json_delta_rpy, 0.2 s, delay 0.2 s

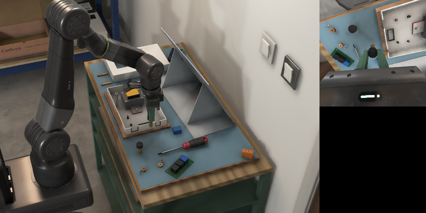R 450 61 149, 0 0 -100, 17 99 0, 23. Base. Camera 19 -1194 1370, 26 70 -66, 94 -34 1

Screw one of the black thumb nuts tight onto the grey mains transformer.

{"arm": {"position": {"x": 0.1, "y": 48.0, "z": 0.1}, "rotation": {"roll": 0.2, "pitch": 0.1, "yaw": 7.6}, "grip": 0.16}}
